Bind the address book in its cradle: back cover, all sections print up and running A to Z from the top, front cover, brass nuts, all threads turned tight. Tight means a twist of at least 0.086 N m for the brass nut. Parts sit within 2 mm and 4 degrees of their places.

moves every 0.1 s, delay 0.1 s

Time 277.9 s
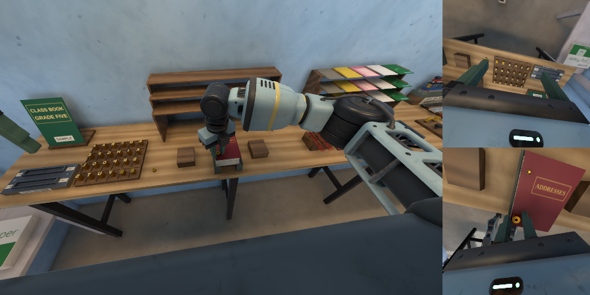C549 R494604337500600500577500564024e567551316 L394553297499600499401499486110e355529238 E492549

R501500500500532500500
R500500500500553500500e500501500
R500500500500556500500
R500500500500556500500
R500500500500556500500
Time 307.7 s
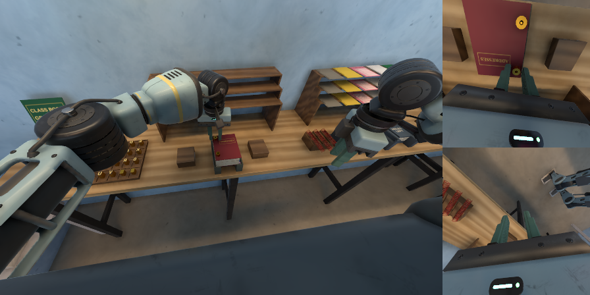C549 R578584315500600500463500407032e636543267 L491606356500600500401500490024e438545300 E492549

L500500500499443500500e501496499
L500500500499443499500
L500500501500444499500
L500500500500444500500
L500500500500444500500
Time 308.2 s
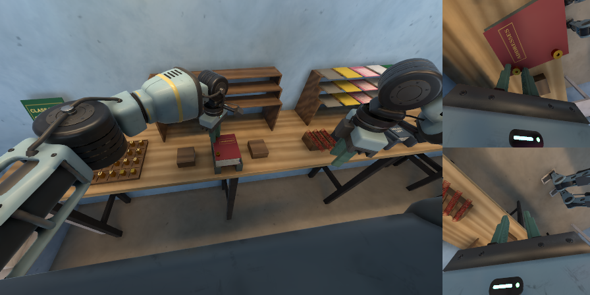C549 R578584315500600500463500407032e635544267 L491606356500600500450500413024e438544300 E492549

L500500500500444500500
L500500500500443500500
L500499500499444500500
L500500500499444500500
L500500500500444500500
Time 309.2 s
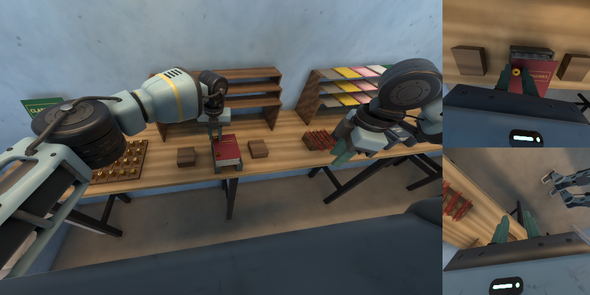C549 R578584315500600500463500407032e636544267 L491606356501600500600499510024e438544300 E492549

L500500500499444500500
L500500500500443500500
L500500500500444500500
L500500500500444500500
L500500500499444500500
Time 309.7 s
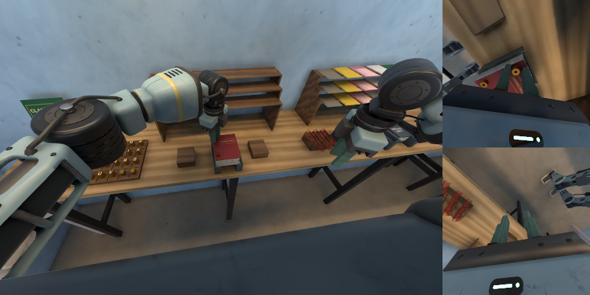C549 R578584315500600500463500407032e636543267 L491606356500600500542500591024e438543300 E492549

L500500500499452500476
L500500500500490500500
L500500500501532500500
L500500500501552500500
L500500500500556500500
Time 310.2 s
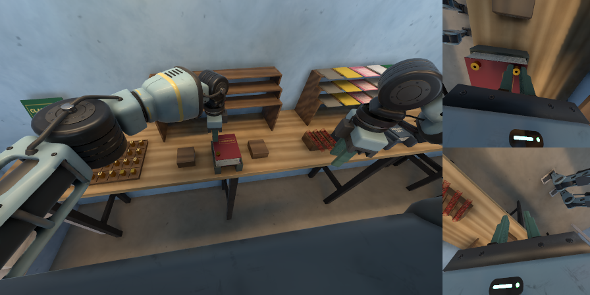C549 R578584315500600500463500407032e636544267 L491606356500600500505500600015e438543300 E492549

L500500500500556500500
L500500500500557500500
L500500500501556500500
L500500500501556500500
L500500500501556500500
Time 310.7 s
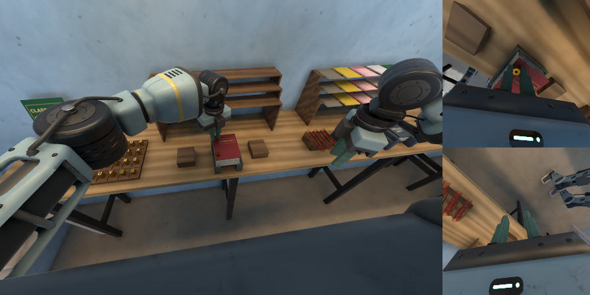C549 R578584315500600500463500407032e636544267 L491606356500600500583500555015e438544300 E492549

L500500500500556500500
L500500500500556500500
L500500500501557500500
L500500500501556500500
L500500500501556500500
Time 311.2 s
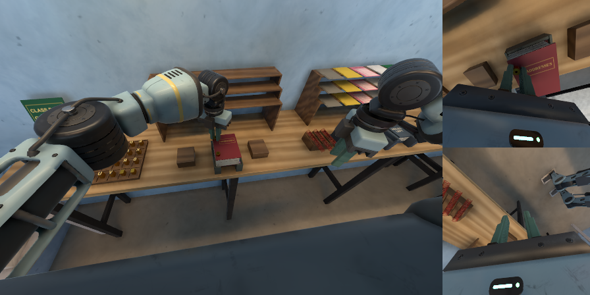C549 R578584315500600500463500407032e636544267 L491606356500600500585500447015e438545300 E492549

L500500500500557501500
L500500500500556501500
L500500500501556500500
L500500500501556500500
L500500500501556500500
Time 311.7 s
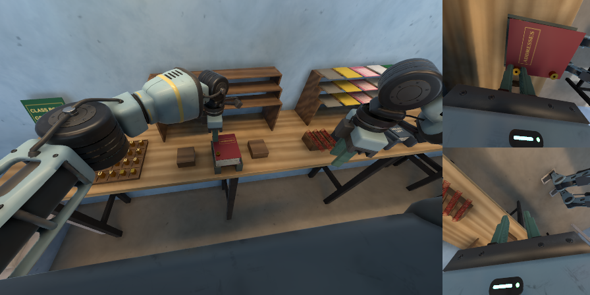C549 R578584315500600500463500407032e635544267 L491606356500600500497500400015e438545300 E492549

L500500500500556500500
L500500500500556500500
L500500500501556500500
L500500500501556500500
L500500500500556500500
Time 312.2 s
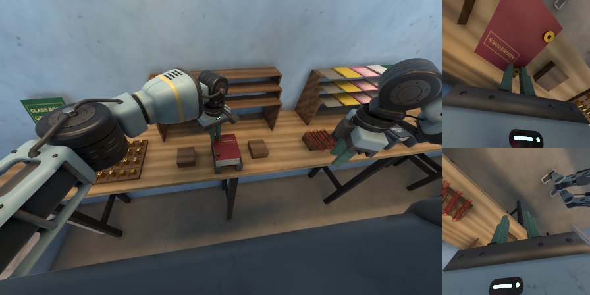C549 R578584315500600500463500407032e636544267 L491606356500600500418500443015e438545300 E492549

L500500500500556500500
L500500500501552500500
L500500500501534500500
hold
L500500500500502501500
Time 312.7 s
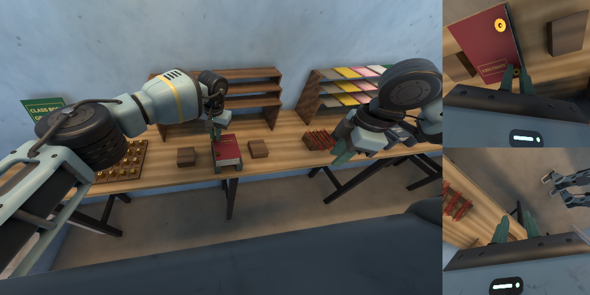C549 R578584315500600500463500407032e636543267 L491606356501600500408500539015e438545300 E492549

hold
L500500500500500500500
L500500500500496500510
L500500500500477500500
L500500500500456500500
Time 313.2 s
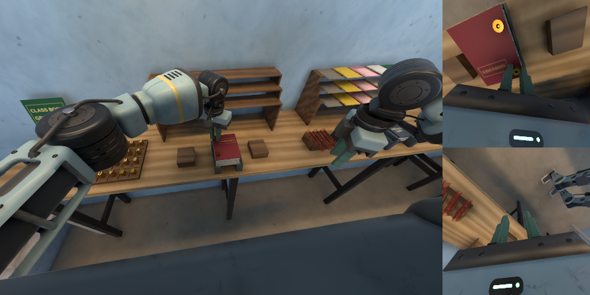C549 R578584315500600500463500407032e636544267 L491606356500600500408500539022e438545300 E492549

L500500500500446500500
L500500500500444499500
L500500500500444499500
L500500500499444499500e501496500
L500500500499443500500
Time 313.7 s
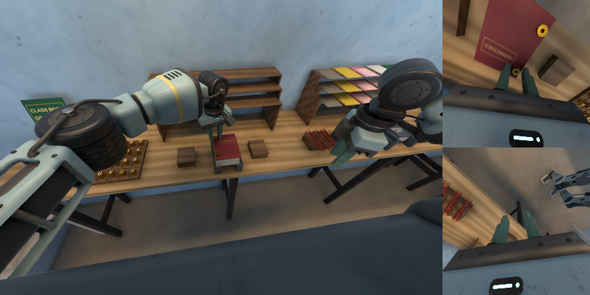C549 R578584315500600500463500407032e636544267 L491606356500600500414500450025e438545300 E492549

L500500500500444500500
L500501500500443500500
L500500500500444500500
L500499500500444500500
L500499500500444499500
